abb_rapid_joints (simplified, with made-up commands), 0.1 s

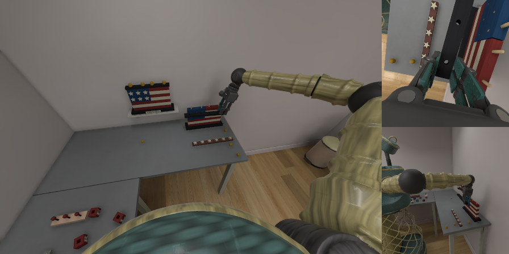R joints 111 59 63 96 -68 -73 -55, 766 -364 218, 1 24 -97, 100 -8 -1, 30. Torso joints 674. Base. Head -12 44. Camera 131 -18 727, 71 -15 -69, -20 -98 0
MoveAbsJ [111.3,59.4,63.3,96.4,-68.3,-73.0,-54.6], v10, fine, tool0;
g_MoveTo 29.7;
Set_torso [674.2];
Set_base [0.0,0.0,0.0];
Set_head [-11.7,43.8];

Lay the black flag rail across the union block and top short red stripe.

MoveAbsJ [111.0,55.4,65.3,89.4,-66.5,-76.0,-58.0], v300, fine, tool0;
g_MoveTo 20.2;
Set_torso [673.0];
Set_base [-0.1,0.0,0.0];
